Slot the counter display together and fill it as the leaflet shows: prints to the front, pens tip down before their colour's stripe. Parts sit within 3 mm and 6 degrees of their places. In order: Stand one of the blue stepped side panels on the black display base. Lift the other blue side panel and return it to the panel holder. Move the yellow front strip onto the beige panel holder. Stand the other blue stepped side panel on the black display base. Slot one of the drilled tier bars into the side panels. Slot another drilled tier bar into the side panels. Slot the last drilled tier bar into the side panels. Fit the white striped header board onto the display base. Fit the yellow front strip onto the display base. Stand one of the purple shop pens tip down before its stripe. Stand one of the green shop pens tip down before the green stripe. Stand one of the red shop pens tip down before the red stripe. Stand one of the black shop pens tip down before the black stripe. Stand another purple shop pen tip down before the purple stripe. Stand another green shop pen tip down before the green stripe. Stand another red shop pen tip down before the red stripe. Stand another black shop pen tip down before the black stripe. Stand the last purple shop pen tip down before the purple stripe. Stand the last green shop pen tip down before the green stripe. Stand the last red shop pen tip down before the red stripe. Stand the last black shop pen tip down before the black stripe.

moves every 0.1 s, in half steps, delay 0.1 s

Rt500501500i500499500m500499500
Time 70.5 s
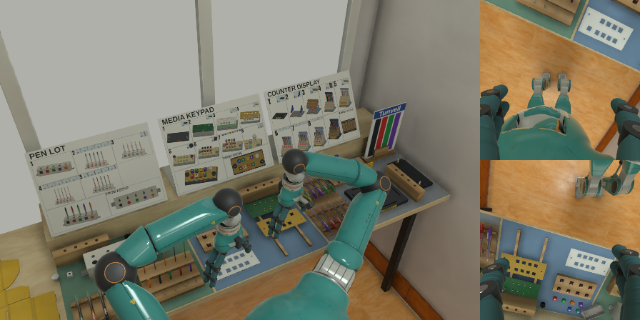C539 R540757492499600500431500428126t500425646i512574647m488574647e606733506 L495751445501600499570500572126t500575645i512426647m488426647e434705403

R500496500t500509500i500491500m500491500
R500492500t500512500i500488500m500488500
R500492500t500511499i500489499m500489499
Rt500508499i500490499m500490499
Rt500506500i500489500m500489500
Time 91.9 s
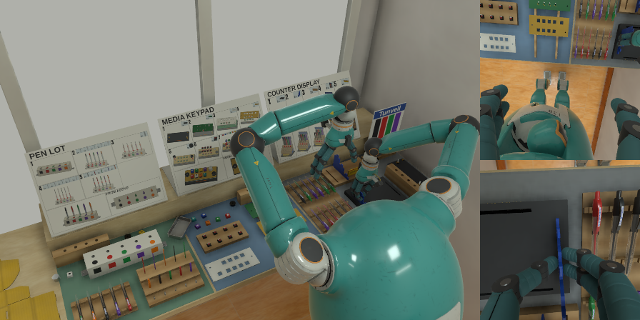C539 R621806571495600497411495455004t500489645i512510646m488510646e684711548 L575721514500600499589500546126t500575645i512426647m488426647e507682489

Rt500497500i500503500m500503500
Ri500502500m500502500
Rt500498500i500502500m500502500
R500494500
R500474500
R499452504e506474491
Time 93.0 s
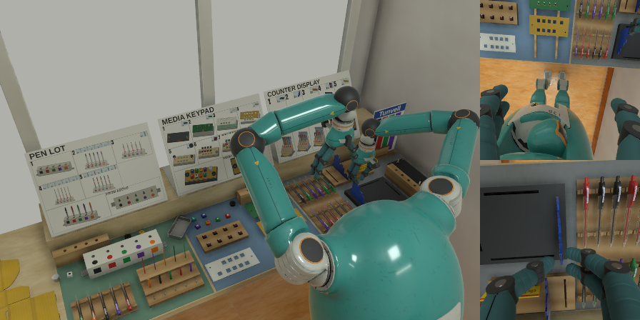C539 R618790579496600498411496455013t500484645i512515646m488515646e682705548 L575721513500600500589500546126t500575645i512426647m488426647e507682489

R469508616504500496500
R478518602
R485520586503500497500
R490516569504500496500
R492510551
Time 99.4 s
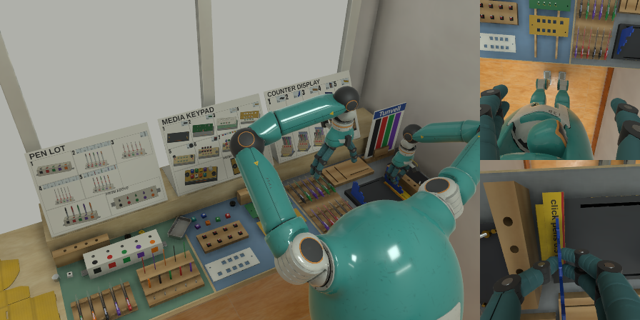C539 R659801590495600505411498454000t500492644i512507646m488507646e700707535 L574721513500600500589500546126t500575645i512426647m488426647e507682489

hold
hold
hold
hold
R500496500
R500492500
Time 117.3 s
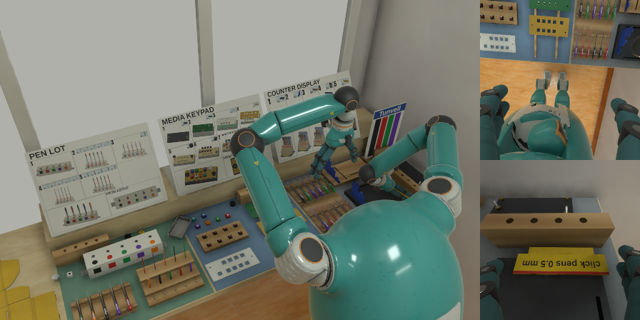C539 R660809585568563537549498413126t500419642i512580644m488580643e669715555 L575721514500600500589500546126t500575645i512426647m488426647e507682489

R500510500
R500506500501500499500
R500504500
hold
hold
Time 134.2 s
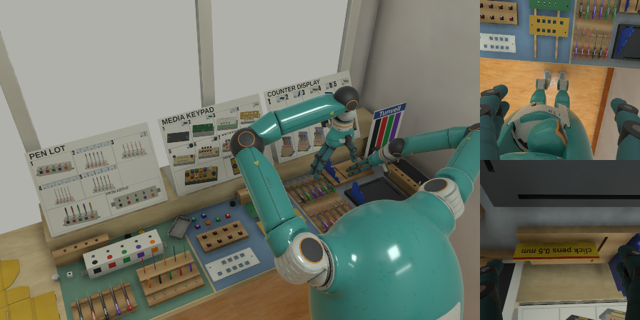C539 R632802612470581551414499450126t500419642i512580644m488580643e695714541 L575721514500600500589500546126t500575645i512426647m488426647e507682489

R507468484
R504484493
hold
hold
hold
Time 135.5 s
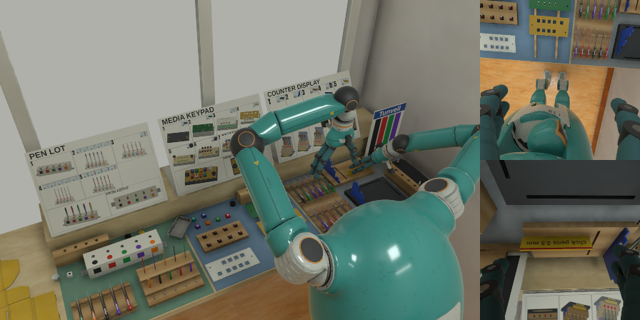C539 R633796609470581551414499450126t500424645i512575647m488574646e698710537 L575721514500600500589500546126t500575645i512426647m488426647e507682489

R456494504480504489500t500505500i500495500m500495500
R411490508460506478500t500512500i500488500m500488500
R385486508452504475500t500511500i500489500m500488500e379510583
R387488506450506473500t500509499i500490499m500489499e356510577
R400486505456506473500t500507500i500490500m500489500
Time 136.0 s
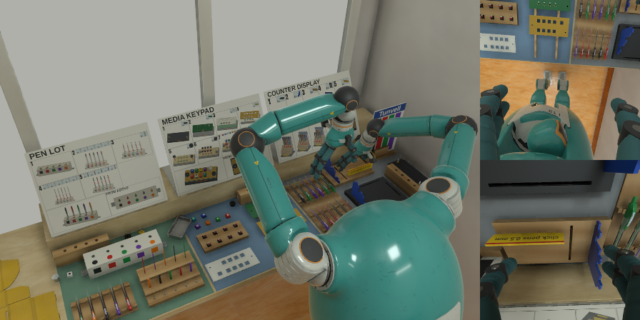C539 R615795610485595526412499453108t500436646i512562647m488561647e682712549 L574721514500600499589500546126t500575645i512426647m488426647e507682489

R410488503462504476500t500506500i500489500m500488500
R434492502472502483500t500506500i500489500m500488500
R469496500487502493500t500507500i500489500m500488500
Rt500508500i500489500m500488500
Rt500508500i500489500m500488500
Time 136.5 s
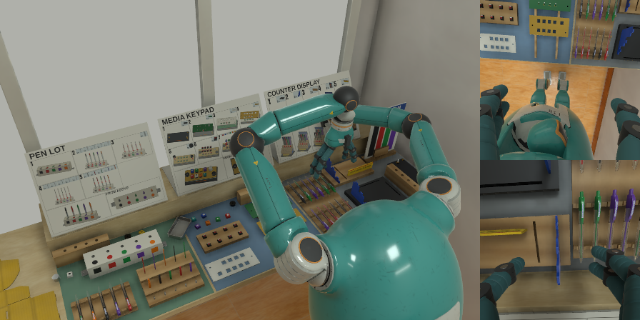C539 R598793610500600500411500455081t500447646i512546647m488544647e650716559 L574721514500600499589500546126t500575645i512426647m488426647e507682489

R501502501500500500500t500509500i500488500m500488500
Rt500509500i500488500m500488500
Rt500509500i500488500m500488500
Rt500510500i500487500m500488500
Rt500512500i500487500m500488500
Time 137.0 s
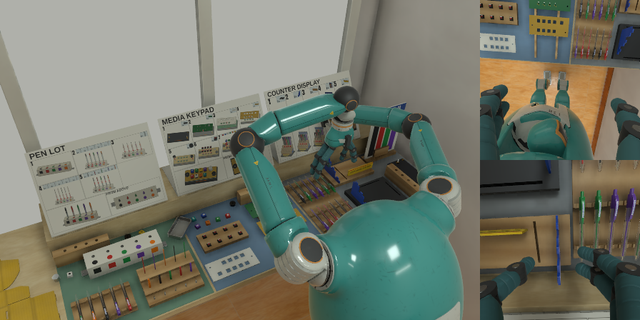C539 R598793610500600500411500455050t500460646i512529647m488526647e650716559 L574721514500600499589500546126t500575645i512426647m488426647e507682489

Rt500512500i500488500m500495500
Rt500513500i500494500m500495500
Rt500513500i500496500m500497500
Rt500502499i500497499
Rt500504498i500495498m500495498
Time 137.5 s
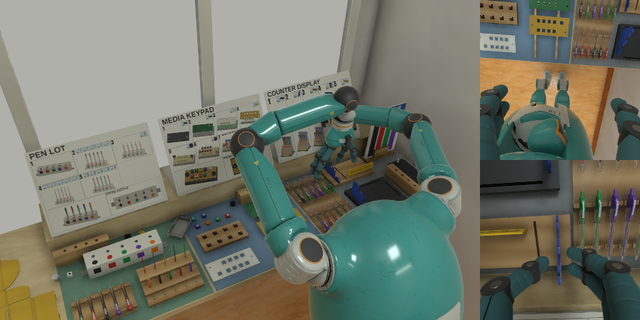C539 R598793610500600500411500455020t500479646i512516647m488516647e650716559 L575721514500600500589500546126t500575645i512426647m488426647e507682489

Rt500502499i500499499m500499499
Rt500507499i500497499m500497499
R503508500t500510498i500495499m500495499
R504526499t500510497i500493498m500494498
R504540499t500499501i500504501m500503501
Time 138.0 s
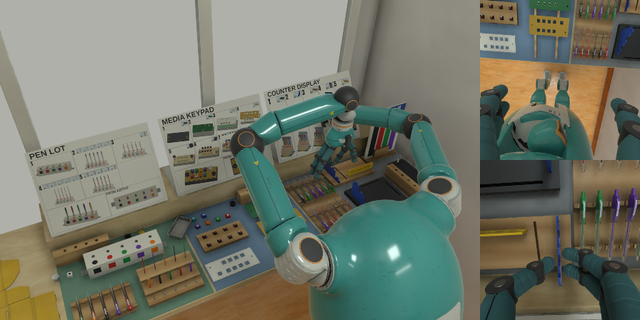C539 R599794610500600500411500455006t500487644i512510645m488511645e650717559 L575721514500600500589500546126t500575645i512426647m488426647e507682489

R503542500i500506502
R500538500
R500534500t500498501
R501526499
hold
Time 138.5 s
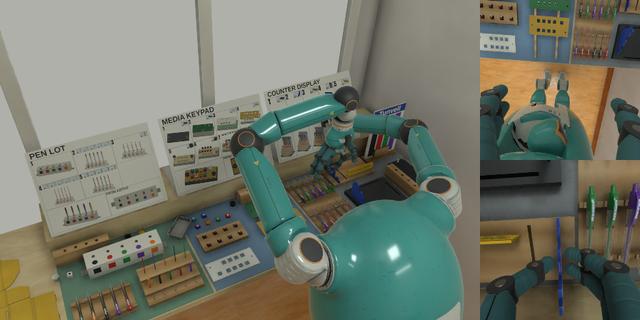C539 R599805610500600500411500455013t500484645i512515647m488514646e649722559 L575721514500600500589500546126t500575645i512426647m488426647e507682489

hold
R500500500
hold
Rt500504500i500495500m500496500
hold
Rt500504500i500494500m500496500
Rt500504500i500494499m500496500
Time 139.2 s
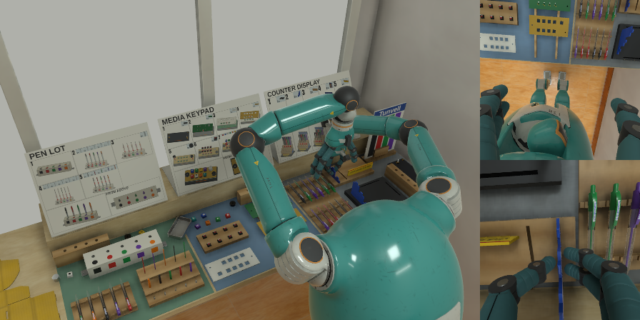C539 R599805610500600500411500455008t500487645i512512647m488512646e649723559 L575721514500600500589500546126t500575645i512426647m488426647e507682489

Rt500504500i500494499m500496500
Rt500504500i500495500m500496500
Rt500499500i500501500m500495500
Rt500504498i500497498m500498499
Rt500513494i500490495m500492496
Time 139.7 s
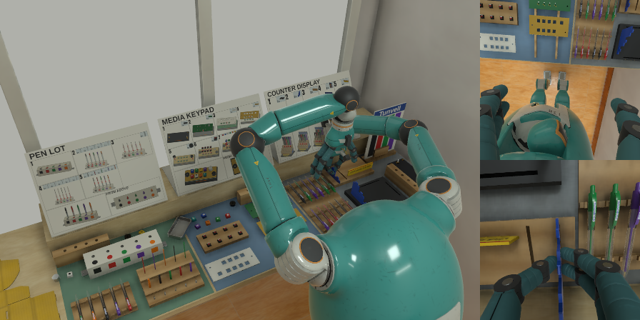C539 R599805610500600500411500455001t500489646i512508647m488508647e649723559 L575721514500600500589500546126t500575645i512426647m488426647e507682489

Rt500522489i500484492m500487493
R500494500t500522487i500482491m500484491
R500480500
R500466500t500521488m500484492
R500458500i500481491
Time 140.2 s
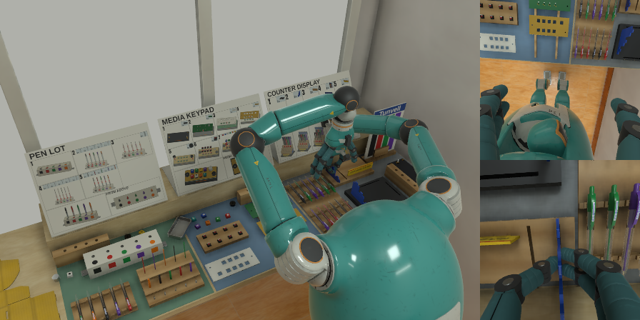C539 R599804610500600500411500455000t500492645i512507646m488507646e650722559 L575721514500600499589500546126t500575645i512426647m488426647e507682489

R503452500
R510446496
R537450488
R578474476501498501500
R607492466
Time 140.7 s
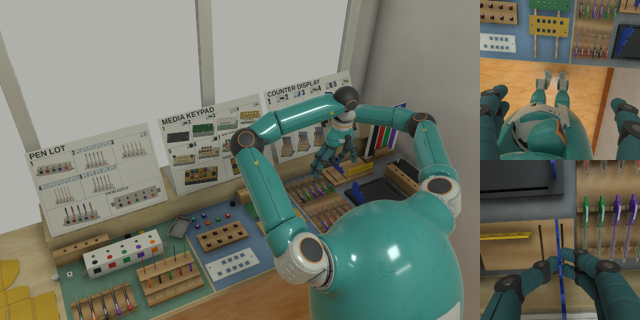C539 R603791608500600500411500455000t500492645i512507646m488507646e656714558 L574721514500600499589500546126t500575645i512426647m488426647e507682489

R619500460501500501500
R617502461501500501500
R617502461501500501500
R616502463501498501500
R617504461
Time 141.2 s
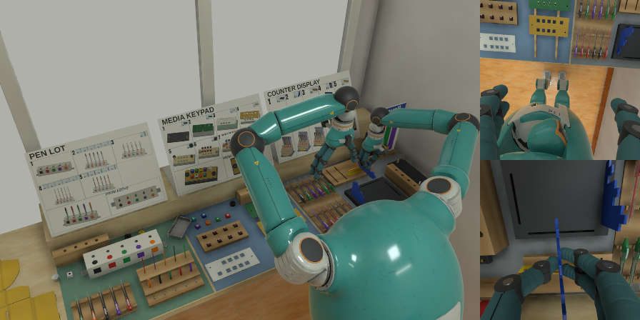C539 R634790599498600503411500455000t500492645i512507646m488507646e686708546 L575721514500600499589500546126t500575645i512426647m488426647e507682489

R604512466500500500500
R576524474501500501500
R547536484
R521542493
R507534499
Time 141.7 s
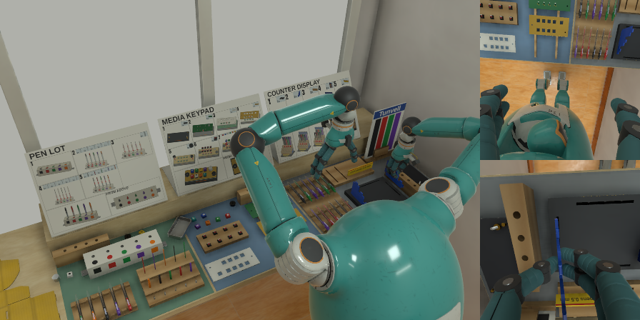C539 R658795591497600505411500454000t500492645i512507646m488507646e701706533 L575721514500600500589500546126t500575645i512426647m488426647e507682489

R501516499
R500502500
hold
hold
hold
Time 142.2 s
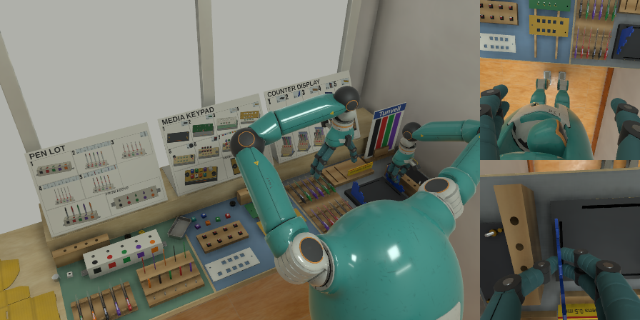C539 R659799590497600504411500454000t500492645i512507646m488507646e700707534 L575721514500600500589500546126t500575645i512426647m488426647e507682489

hold
R500502500499500501500
R499504499499502504500
R497504500497504506500
R497504500496502504500
R499506499496502504500
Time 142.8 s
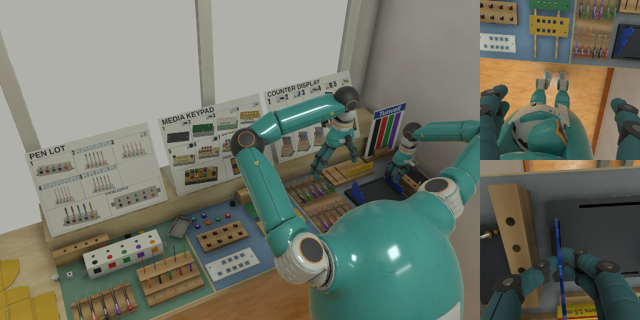C539 R659800590495600503411496455000t500492645i512507646m488507646e700707534 L575721514500600500589500546126t500575645i512426647m488426647e507682489

R500508500e497496503
R501508501
R500506500t500520489i500481490
R501508496
R501504496
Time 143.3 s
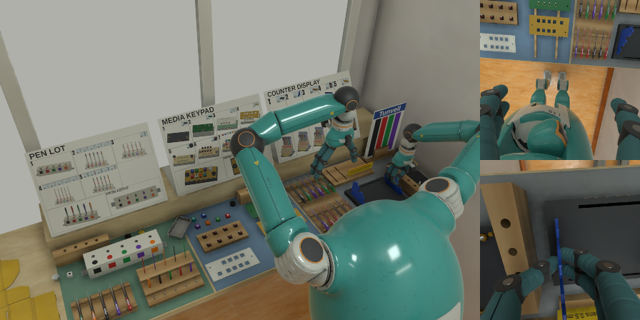C539 R659802590493600501410494456000t500492645i512507646m488507646e699707535 L575721514500600499589500546126t500575645i512426647m488426647e507682489

R501502499497500500500
R500502500496500499500
R497504503494500497500
R499504504494500497500
R500504503496500499500
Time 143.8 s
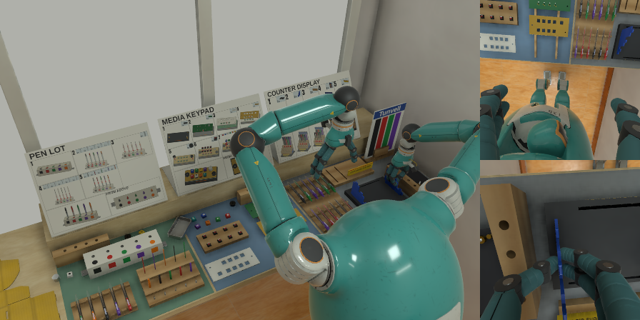C539 R658803590494600498410494456000t500492645i512507646m488507646e698708537 L575721514500600500589500546126t500575645i512426647m488426647e507682489

R500506500
R500510500
R500510500
R500506500
hold
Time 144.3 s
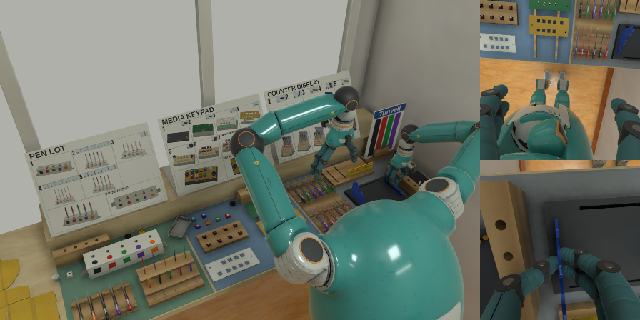C539 R658805590495600496410494456000t500492645i512507646m488507646e697709538 L575721514500600500589500546126t500575645i512426647m488426647e507682489

hold
Rt500511495i500489495m500490496
Rt500501500i500499500m500499500
Rt500499500i500501500m500501500
Rt500498500i500503500m500503500
Rt500497499i500503499m500503499
Rt500493500i500508500m500507500
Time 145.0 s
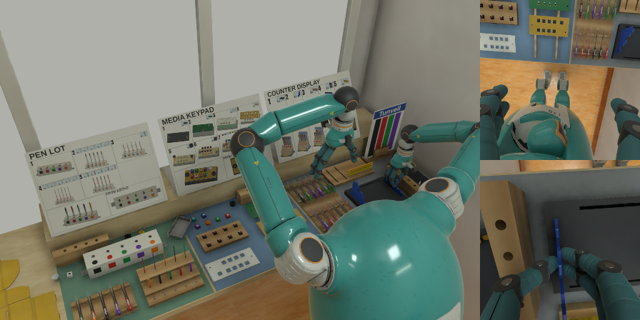C539 R658805590495600496410494456002t500489645i512509647m488509646e697709538 L575721514500600499589500546126t500575645i512426647m488426647e507682489

Rt500484500i500516500m500515500
Rt500484501i500517501m500516501
Ri500512500
hold
hold
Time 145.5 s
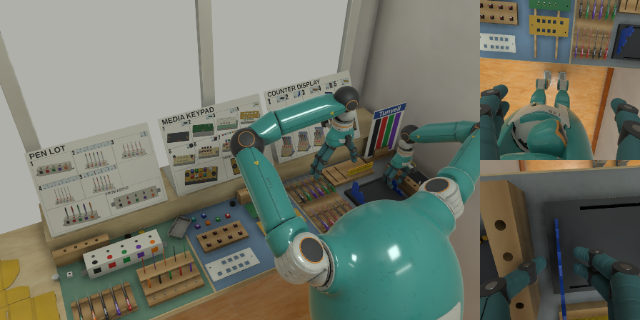C539 R659805590495600496410494456036t500473646i512526647m488525647e697709538 L575721514500600500589500546126t500575645i512426647m488426647e507682489

hold
Rm500501500
R500498500
hold
hold
R500490500
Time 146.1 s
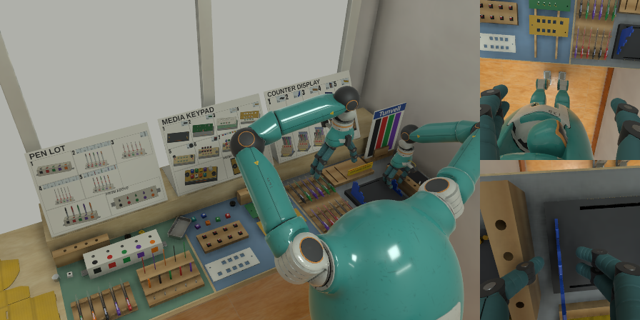C539 R659805590495600496410494456040t500471646i512528646m488528647e697709538 L575721514500600500589500546126t500575645i512426647m488426647e507682489

R500468500
R504450499
R513440493
R537448500500498500500
R574474525501496501500
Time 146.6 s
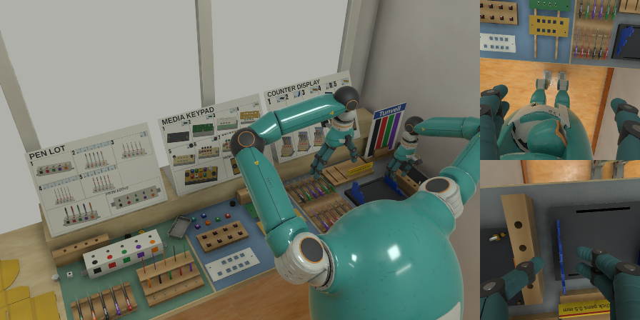C539 R661793590495600497410494456040t500471646i512528646m488528647e700706534 L575721514500600500589500546126t500575645i512426647m488426647e507682489

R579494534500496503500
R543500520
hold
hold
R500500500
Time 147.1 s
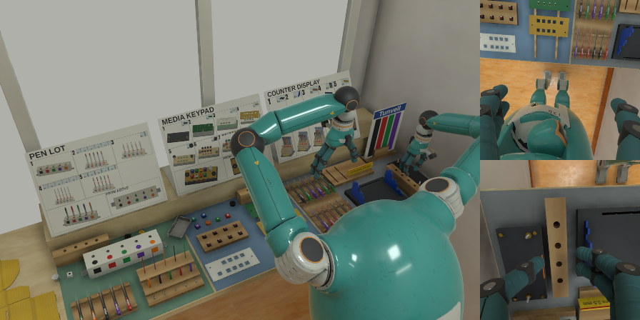C539 R673792594493600497411493454040t500471646i512528646m488528647e702705532 L575721514500600499589500546126t500575645i512426647m488426647e507682489

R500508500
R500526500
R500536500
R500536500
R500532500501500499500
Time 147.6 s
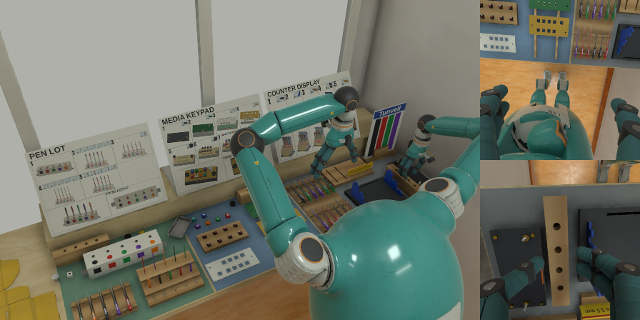C539 R673796594493600497411493454040t500471646i512528646m488528647e702707533 L575721514500600500589500546126t500575645i512426647m488426647e507682489

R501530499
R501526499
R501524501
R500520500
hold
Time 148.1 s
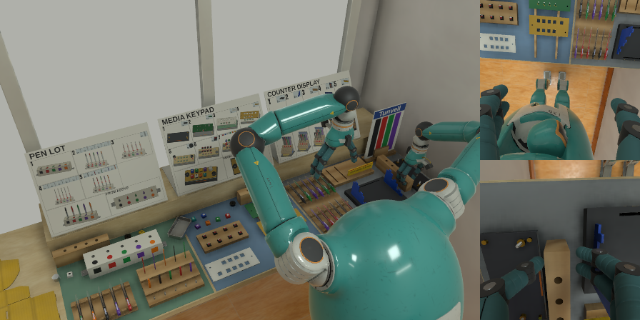C539 R673805594494600497411493454040t500471646i512528646m488528647e700709535 L575721514500600500589500546126t500575645i512426647m488426647e507682489

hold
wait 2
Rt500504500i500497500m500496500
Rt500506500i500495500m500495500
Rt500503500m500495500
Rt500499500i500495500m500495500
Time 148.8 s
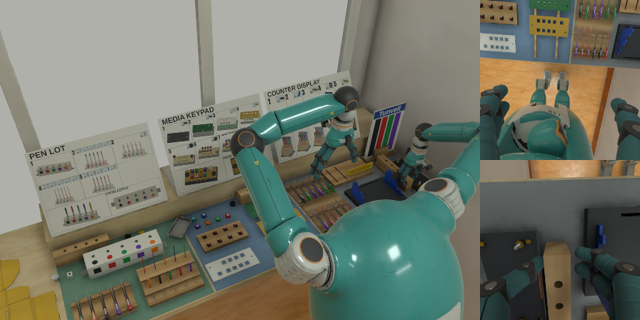C539 R673805594494600497411493454035t500473646i512526646m488525647e700710535 L575721514500600500589500546126t500575645i512426647m488426647e507682489

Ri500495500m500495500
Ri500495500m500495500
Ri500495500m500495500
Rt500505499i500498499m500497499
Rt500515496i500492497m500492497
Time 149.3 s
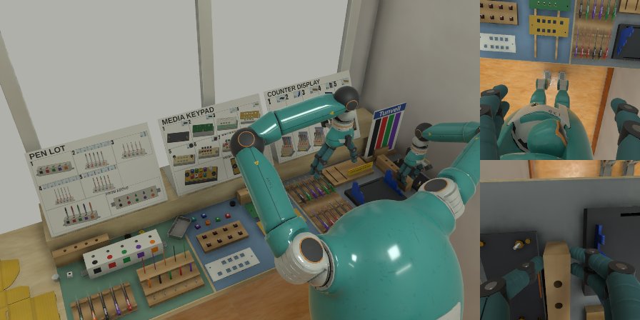C539 R673805594494600497411493454030t500472646i512519647m488519647e700710535 L575721514500600500589500546126t500575645i512426647m488426647e507682489

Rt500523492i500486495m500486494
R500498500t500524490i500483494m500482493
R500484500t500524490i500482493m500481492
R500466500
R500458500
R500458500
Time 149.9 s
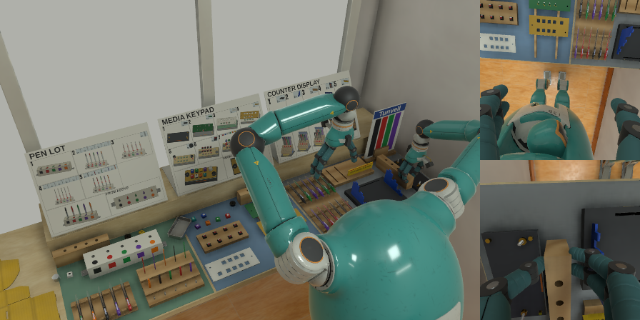C539 R673801594494600497411493454026t500476645i512519646m488518647e701709534 L575721514500600500589500546126t500575645i512426647m488426647e507682489

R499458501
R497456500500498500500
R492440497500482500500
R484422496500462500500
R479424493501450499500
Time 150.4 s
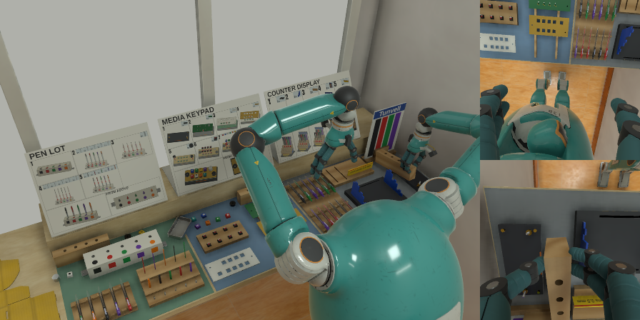C539 R672787594495600496416494446026t500475645i512519646m488518647e703705531 L575721514500600499589500546126t500575645i512426647m488426647e507682489

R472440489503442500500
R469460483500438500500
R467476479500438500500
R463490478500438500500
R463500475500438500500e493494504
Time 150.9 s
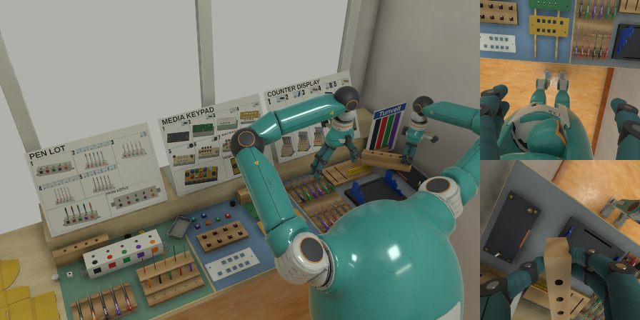C539 R664774590498600496459495409026t500475645i512519646m488518647e703702529 L575721514500600499589500546126t500575645i512426647m488426647e507682489

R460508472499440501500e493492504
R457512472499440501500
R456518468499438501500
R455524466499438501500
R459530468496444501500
